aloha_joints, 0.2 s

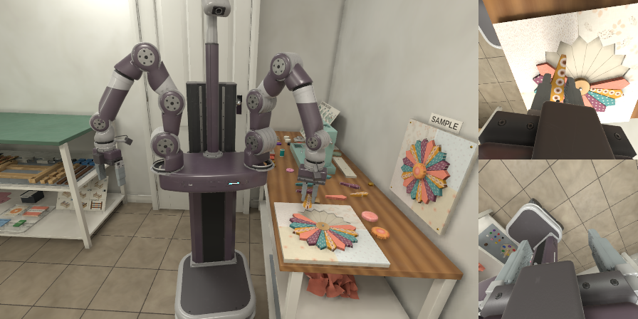R joints 81 -12 26 135 0 31 -48, 92 -393 128, 0 0 -100, -56 -83 0, 94. L joints 37 -4 30 127 -1 27 116, 252 336 100, -1 0 -100, 46 89 0, 24. Torso joints 619. Base. Camera 1006 -48 576, -91 14 -38, 14 99 3
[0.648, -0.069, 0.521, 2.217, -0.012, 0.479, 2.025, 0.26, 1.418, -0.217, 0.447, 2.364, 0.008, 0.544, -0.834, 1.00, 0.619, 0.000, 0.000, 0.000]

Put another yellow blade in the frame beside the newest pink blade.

[0.654, -0.014, 0.548, 2.218, 0.001, 0.396, 1.658, 0.20, 1.419, -0.221, 0.442, 2.365, 0.008, 0.552, -0.834, 1.00, 0.617, 0.000, 0.000, 0.000]
